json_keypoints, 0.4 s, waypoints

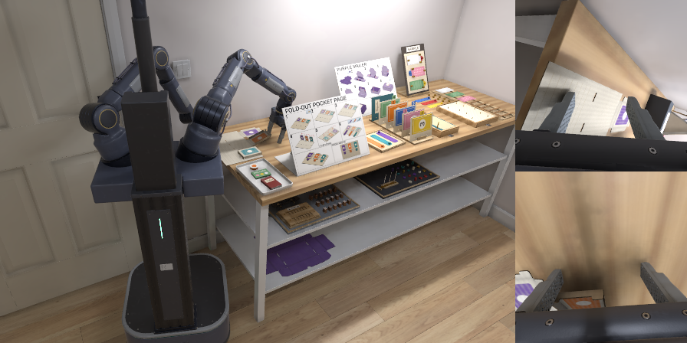R 416 -522 25, -10 27 -96, -94 -33 0, 98. L 478 -230 42, 56 -53 -64, 47 -43 77, 64. Base. Camera -1334 -166 945, 83 -13 -53, -14 -99 2
{"right": {"points": [427.2, -554.0, 139.7, 471.5, -502.4, 24.5, 360.1, -542.0, 24.7]}, "left": {"points": [410.4, -166.2, 118.5, 497.3, -248.0, 74.4, 457.9, -211.2, 9.4]}, "base": [0.0, 0.0, 0.000]}

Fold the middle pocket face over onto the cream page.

{"right": {"points": [429.8, -543.7, 150.1, 462.3, -474.3, 40.5, 355.0, -524.1, 40.9]}, "left": {"points": [410.7, -166.4, 114.0, 497.6, -248.4, 70.1, 457.7, -211.2, 4.5]}, "base": [0.2, 0.2, 0.000]}
